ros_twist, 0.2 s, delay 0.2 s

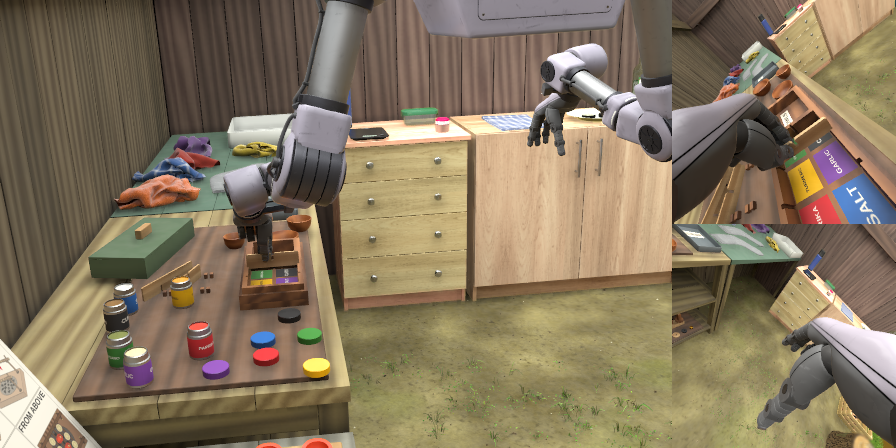R 430 -330 245, 0 0 -100, 100 0 0, 96, tips 15 -12 123, 26 105 124, 5 106 125, -16 106 122, -40 102 103. L 407 352 82, 11 -3 -99, -97 22 -11, 0, tips 15 -41 123, 21 -54 125, 5 -53 125, -12 -43 56, -28 -40 51. Base. Camera -983 544 600, 92 -23 -31, -26 -96 -5

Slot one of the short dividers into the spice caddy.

right_twist: {linear: {x: 0.000, y: 0.000, z: 0.000}, angular: {x: 0.00, y: 0.00, z: 0.00}}
right_gripper: {position: 0.096}
right_thumb: {thumb_x: 0.000, thumb_y: 0.000, thumb_z: 0.000}
right_index: {index_x: 0.000, index_y: 0.000, index_z: 0.000}
right_middle: {middle_x: 0.000, middle_y: 0.000, middle_z: 0.000}
right_ring: {ring_x: 0.000, ring_y: 0.000, ring_z: 0.000}
right_little: {little_x: 0.000, little_y: 0.000, little_z: 0.000}
left_twist: {linear: {x: 0.001, y: -0.003, z: -0.024}, angular: {x: 0.00, y: 0.00, z: 0.00}}
left_gripper: {position: 0.000}
left_thumb: {thumb_x: 0.000, thumb_y: 0.000, thumb_z: 0.000}
left_index: {index_x: 0.000, index_y: 0.000, index_z: 0.000}
left_middle: {middle_x: 0.000, middle_y: 0.000, middle_z: 0.000}
left_ring: {ring_x: 0.000, ring_y: 0.000, ring_z: 0.000}
left_little: {little_x: 0.000, little_y: 0.000, little_z: 0.000}
cmd_vel: {linear: {x: 0.000, y: 0.000}, angular: {z: 0.00}}
